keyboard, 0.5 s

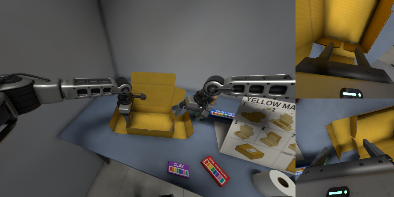R 205 427 302, -21 98 2, -97 -21 8, 108. L -104 461 334, 0 100 1, -8 1 -100, 66. Base. Head -4 45. Camera 543, 0 70 71, 100 0 0

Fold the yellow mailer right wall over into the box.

R> a15 f67 w13
